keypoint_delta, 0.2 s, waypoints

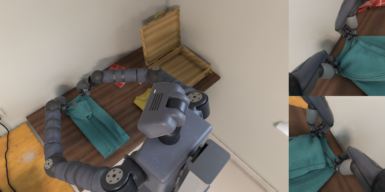R -315 1247 862, 0 100 0, -95 0 30, 0, tips 14 42 124, 21 51 126, 2 49 125, -12 46 121, -28 49 109. L -414 1247 756, 0 100 1, 19 1 -98, 0, tips 15 -45 124, 23 -55 127, 5 -44 123, -13 -47 121, -28 -49 109. Base. Camera 1266, 3 82 57, 100 -4 0

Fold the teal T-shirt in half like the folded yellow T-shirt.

R502490499497500503497500503t507538478i497476488m503491495r500502500l500501500 L502490500498499501498499501t506465479i495526487m500506496r500499500l500500500 B500500500
